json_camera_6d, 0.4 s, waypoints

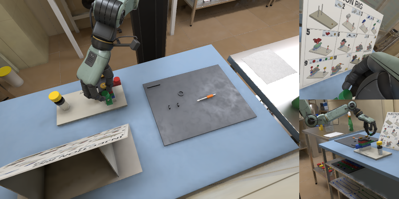R -164 -27 570, 4 53 85, -63 67 -39, 18, tips 19 39 148, 30 76 150, 8 75 149, -13 51 68. Base. Camera 600, -4 -53 -85
{"arm": {"position": [-0.164, -0.027, 0.570], "rotation": [0.776, 0.517, -0.362, -0.629, 0.673, -0.389], "gripper": 0.018, "thumb": [0.019, 0.039, 0.148], "index": [0.030, 0.076, 0.150], "middle": [0.008, 0.075, 0.149], "ring": [-0.013, 0.051, 0.068]}, "base": [0.000, 0.000, 0.000]}

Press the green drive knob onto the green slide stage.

{"arm": {"position": [-0.163, -0.020, 0.583], "rotation": [0.776, 0.517, -0.362, -0.630, 0.672, -0.390], "gripper": 0.003, "thumb": [0.020, 0.047, 0.146], "index": [0.030, 0.072, 0.149], "middle": [0.007, 0.071, 0.147], "ring": [-0.013, 0.050, 0.068]}, "base": [0.000, 0.000, 0.000]}
